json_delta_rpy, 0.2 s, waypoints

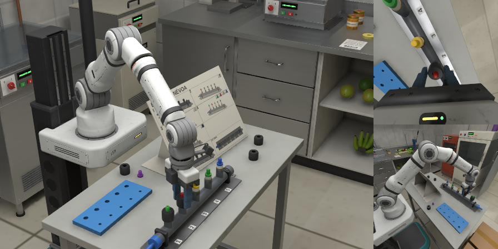R 626 -274 94, -1 1 -100, 92 -40 -1, 43. Camera 1303 -1326 987, -47 75 -46, 85 53 -1

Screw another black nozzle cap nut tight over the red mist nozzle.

{"arm": {"position": {"x": 0.2, "y": 0.2, "z": -0.2}, "rotation": {"roll": 0.0, "pitch": 0.0, "yaw": 12.4}, "grip": 0.25}}
